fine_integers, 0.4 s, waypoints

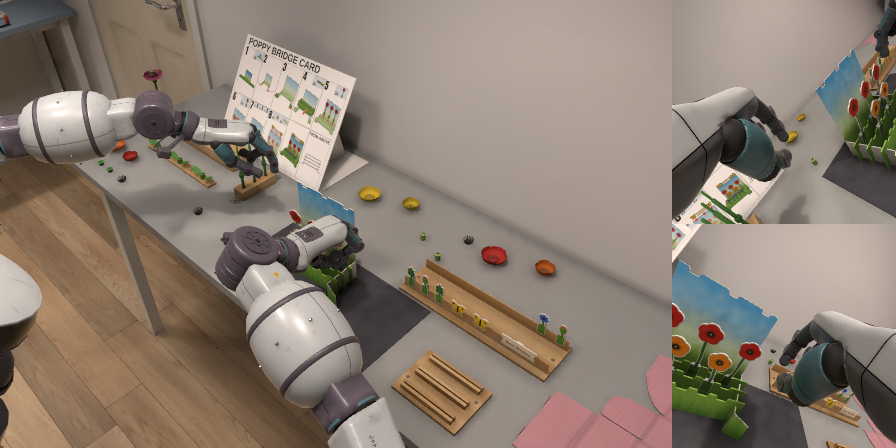R 742 158 122, 45 5 -89, 89 8 46, 0, tips 24 60 148, 30 96 155, 9 55 93. L 721 491 152, 36 -13 -92, -86 34 -38, 0, tips 24 -60 149, 30 -96 155, 8 -54 93. Base. Camera 322 -577 922, 37 67 -64, 85 -52 -4
74175,15787,12222,18805,20543,5048,0,2379,5954,14844,2969,9608,15479,870,5457,9254,72059,49090,15150,-16279,23778,-4668,0,2385,-5974,14885,2972,-9628,15501,842,-5426,9286,0,0,0

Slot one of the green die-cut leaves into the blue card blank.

82975,12679,9580,18803,20541,5043,55,2377,5935,14851,2966,9603,15481,871,5450,9207,72051,49199,15051,-16289,23785,-4667,0,2400,-6024,14888,2972,-9645,15503,841,-5418,9288,12,15,3
